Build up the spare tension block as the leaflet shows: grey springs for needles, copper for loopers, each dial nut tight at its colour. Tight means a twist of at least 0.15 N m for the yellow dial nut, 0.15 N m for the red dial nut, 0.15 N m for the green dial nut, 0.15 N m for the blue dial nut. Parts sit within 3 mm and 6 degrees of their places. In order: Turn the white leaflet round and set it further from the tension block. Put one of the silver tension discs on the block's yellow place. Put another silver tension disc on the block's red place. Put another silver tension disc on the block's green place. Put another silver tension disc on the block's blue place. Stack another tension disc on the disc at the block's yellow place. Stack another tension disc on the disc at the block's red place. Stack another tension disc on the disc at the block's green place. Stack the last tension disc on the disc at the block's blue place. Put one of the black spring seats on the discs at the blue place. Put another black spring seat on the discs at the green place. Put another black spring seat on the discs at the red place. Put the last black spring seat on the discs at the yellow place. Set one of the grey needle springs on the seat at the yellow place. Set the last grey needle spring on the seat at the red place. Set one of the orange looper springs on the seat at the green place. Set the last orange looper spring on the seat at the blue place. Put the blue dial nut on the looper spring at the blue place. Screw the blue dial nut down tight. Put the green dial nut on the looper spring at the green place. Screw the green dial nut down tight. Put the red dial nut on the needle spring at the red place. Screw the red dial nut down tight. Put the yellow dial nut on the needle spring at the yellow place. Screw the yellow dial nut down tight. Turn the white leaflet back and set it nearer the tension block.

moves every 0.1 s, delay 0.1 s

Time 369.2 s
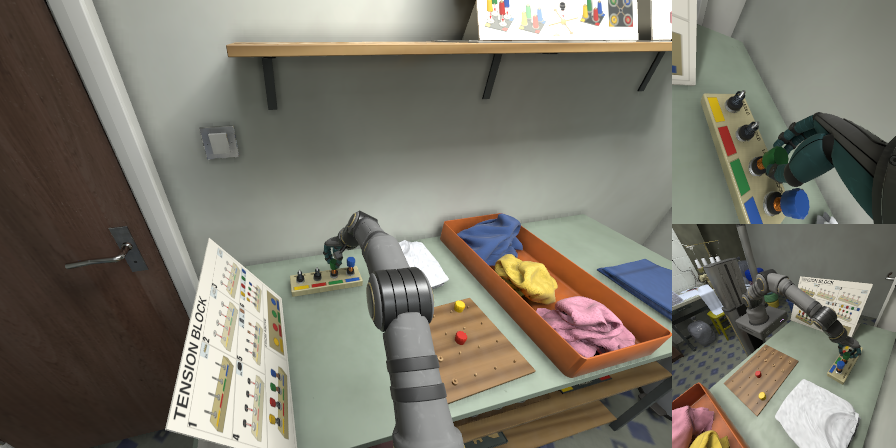C534 R501647420500600499445501584020t512522604i521555605m505556605e524580324

R501500500501556500500
R501499500501556500500
R501499500501557499500
R501498500501557499500
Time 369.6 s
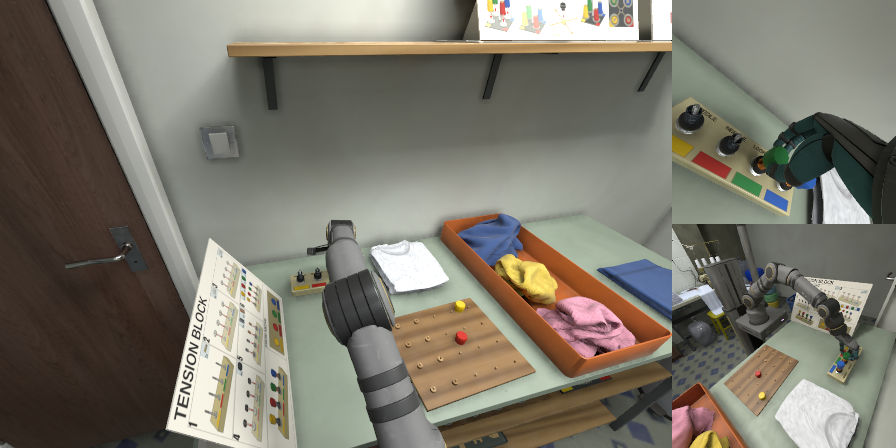C534 R501647420499600499505501600020t512523604i521555605m505557605e507578318

R500498500501557498500
R500498500501556499500
R500499499500542498500t503516496i498490498m500493498
R501499499500525499500
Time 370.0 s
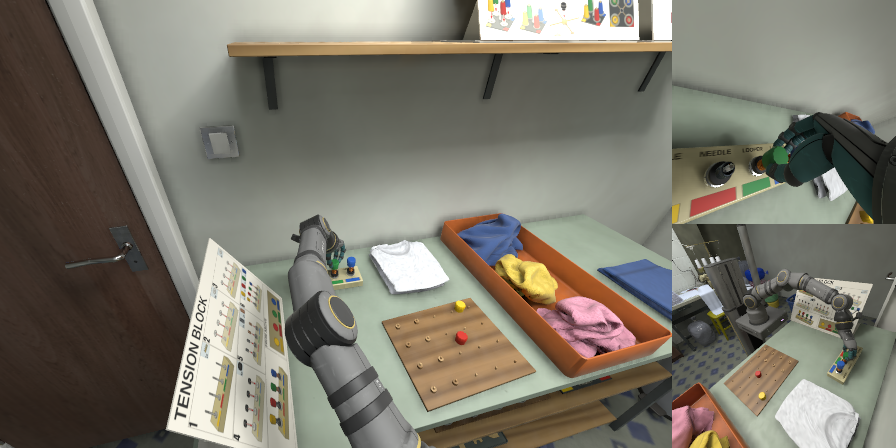C534 R501647420499600500564501577020t512523604i521555605m505556605e496592320

hold
hold
Rt504517495
hold
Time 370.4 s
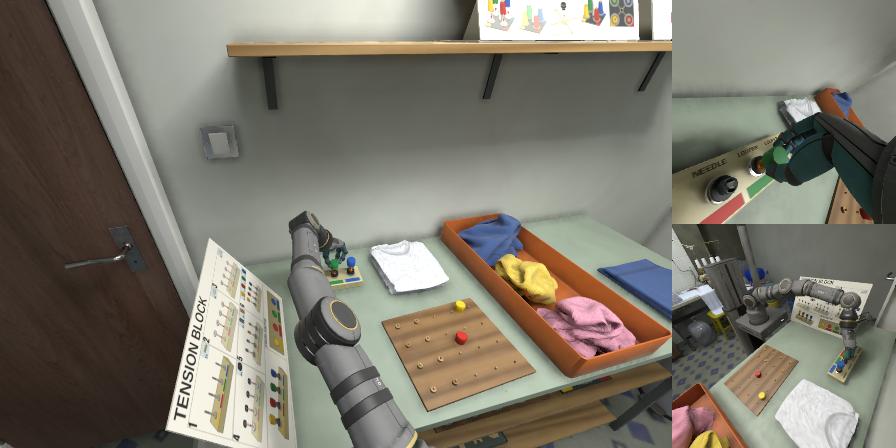C534 R501647420500600500579500561020t512523605i521555606m505556605e498599324

Rt502510497i498494498m500495498
R500499499500499500500t500502500i500499500m500499500
R500499500500492500500t500499500i500501500m500501500
R500499500500474500500t500499500i500501500m500502500
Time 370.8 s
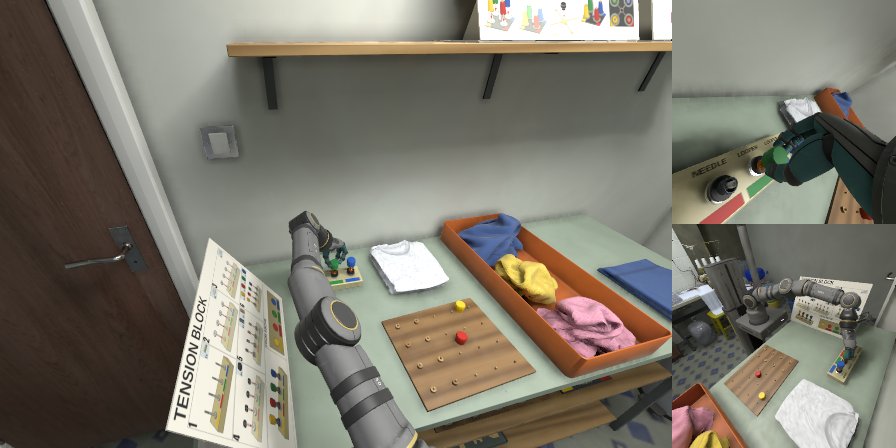C534 R501647420500600500579500561021t513522605i521556606m505557605e498599324

R501499500500456500500t500498500i500502500m500502500e491458475
R501500499500442500500t500498500i500503500m500503500
R502501498500436500500t500497500i500503500m500503500
R501501498500433500500t500498500i500504500m500501500
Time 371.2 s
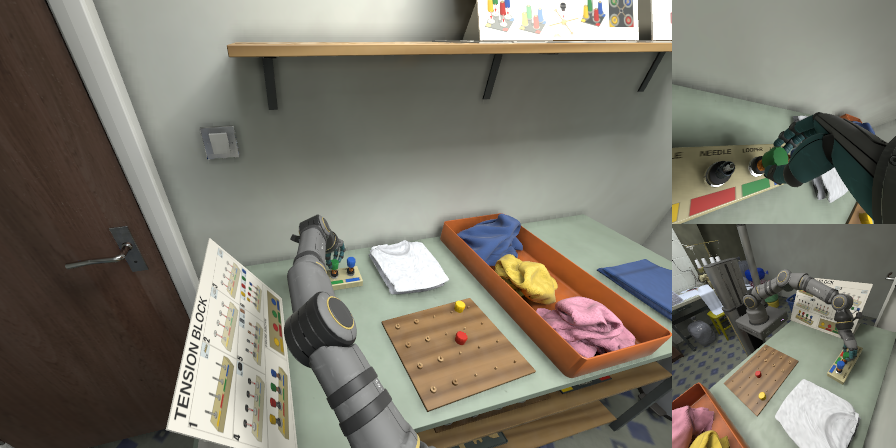C534 R501647420500600499549501587026t513520605i521558606m505559605e497589319

R500499499501431500500i499502500
R499497501501430501500m500499500
R500494502502430502500i499499499
R501493502502434502500
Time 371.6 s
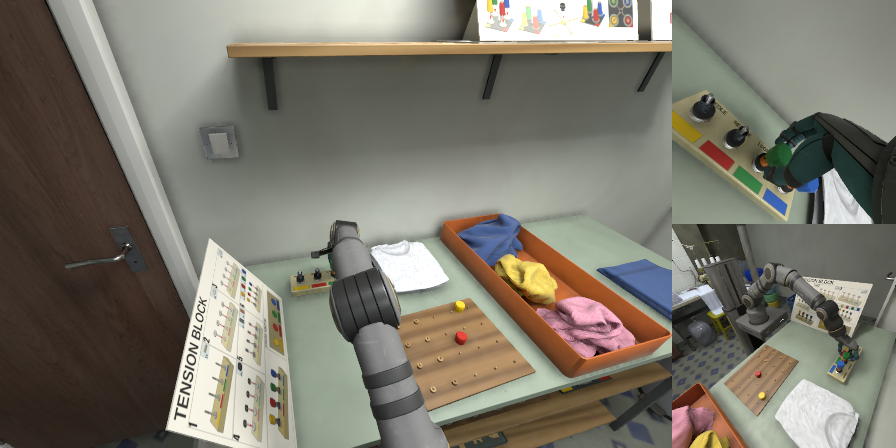C534 R501648419501600498485502599030t513518605i521561606m505561605e515577321

R502494502501438503500t500501500
R503496501501451502500
R504499500500470502500
hold
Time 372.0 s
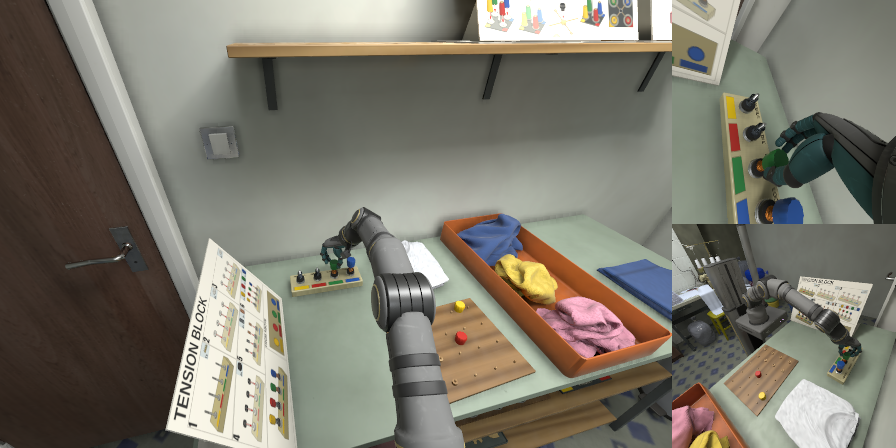C534 R500647420501600500418501558030t513518605i520560605m505560605e529589330

hold
hold
hold
R500499500500499500500t500504500i500498500m500497500
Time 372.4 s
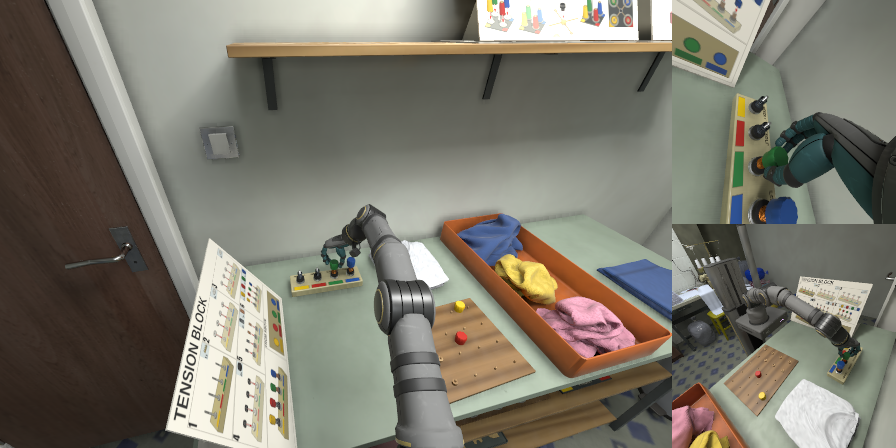C534 R501647419500600500412500548029t513518605i520560605m505560605e530593332

R500499500500498500500t500506500i500496500m500495500
R500499500500497500500t500506500i500496500m500495500
R500500500500497500500t500501499i500496500m500499499
R500500500500497500500i500495500m500500499
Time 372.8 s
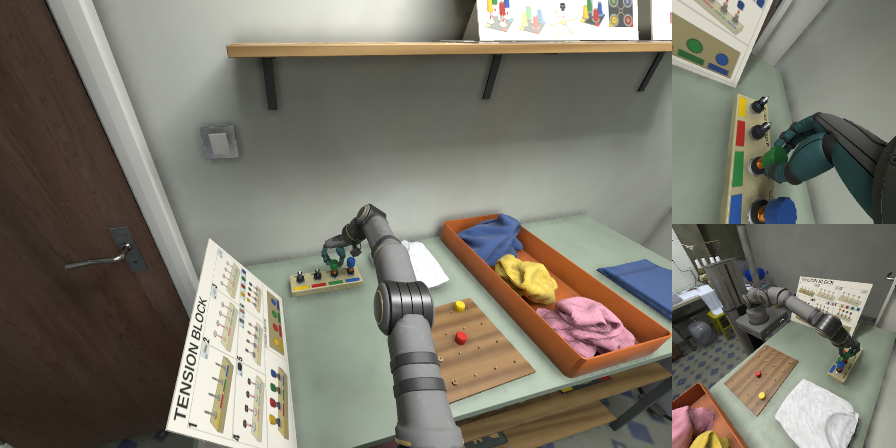C534 R501647419500600500411500546023t513521605i520557605m505557606e530594332

R500500500500499500500t501512497i499497499m500494498
R500499501500512500500t502522494i499493498m499490497
R500499500500527500500t502522493
R500499500500539500500t501522493i499492498m500491497
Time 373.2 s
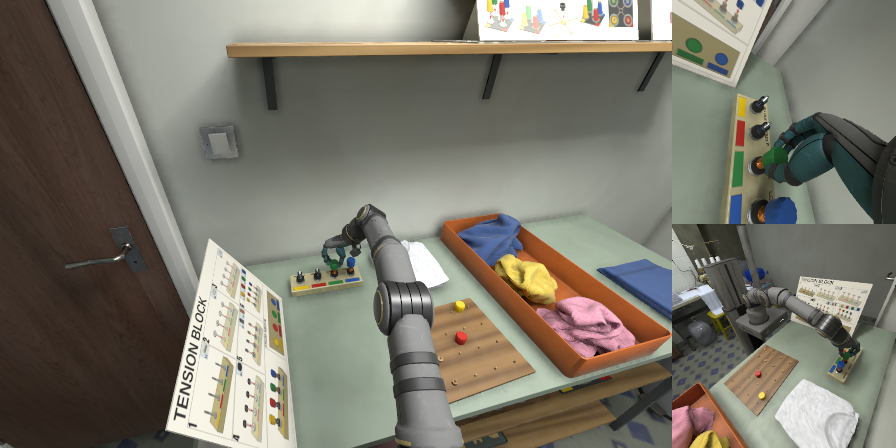C534 R501647420500600500411500546021t513522605i520555605m505556605e530595332

R500500500500548500500t502524492i498491497m500490496
R500500500500554500500t503526491i498490497m500488496
R501500500500557500500t504528489m499488495
R501500500501557500500t505527490e445489477
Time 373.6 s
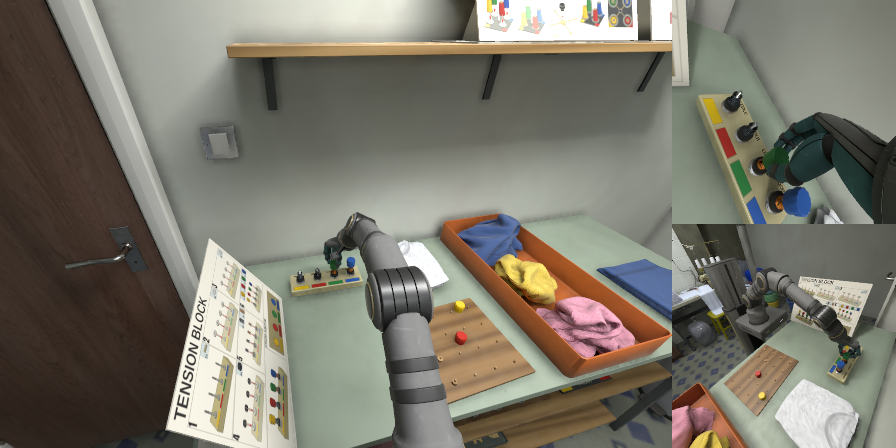C534 R501647420501600499450501587020t510523604i520554605m505556605e525580325

R502500500501556500500t506527490m500487495
R502499501501556500500
R502499501501557500500
R502499501501558499500
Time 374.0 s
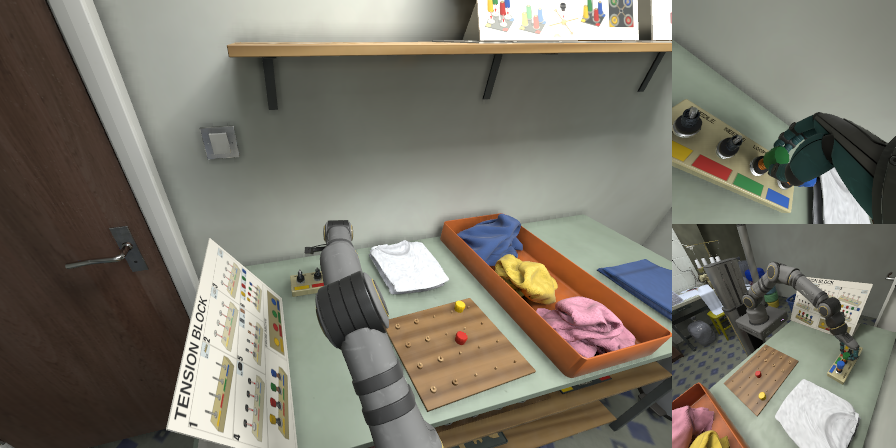C534 R501647420499600499510501599019t510524604i520555605m506557605e508578318

R502499501501558499500t508525490i498489496m498485494
R502498501501557498500
R502499500501547498500
R502499499501530499500t511526490
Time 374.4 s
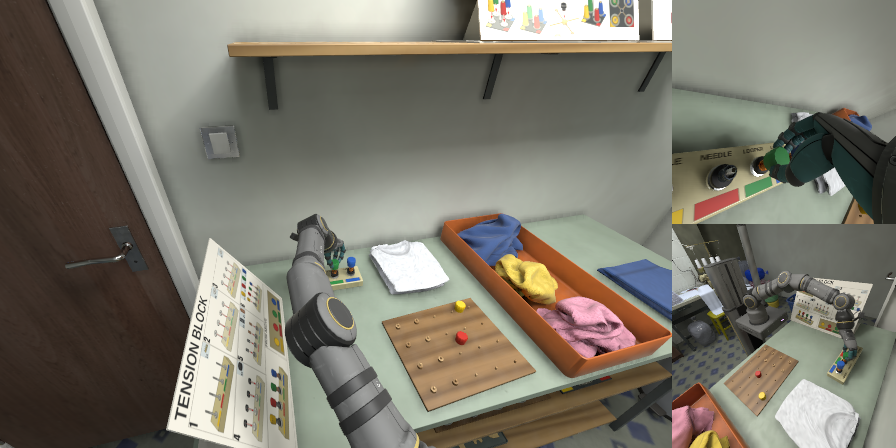C534 R501647420499600499567501574019t507524604i521554605m505557605e496592320

hold
Rt515527490m500487495
hold
hold
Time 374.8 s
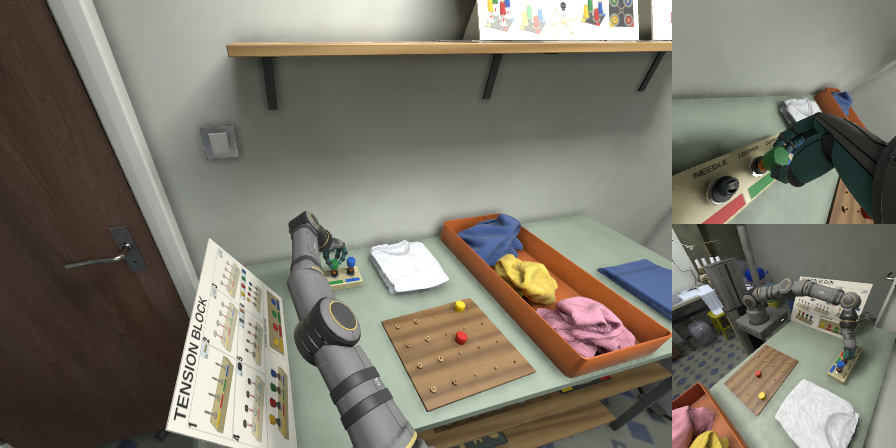C534 R501647420500600500579500561018t506524604i521554605m504556605e498600324

R501499499t516526489i497489496
hold
Rt509514496i498494498m500493497
R501499500500500500500t499500500i500499500m500499500
R501499500500499500500t499499500i500501500m500501500
Rt500499500i500501500m500502500
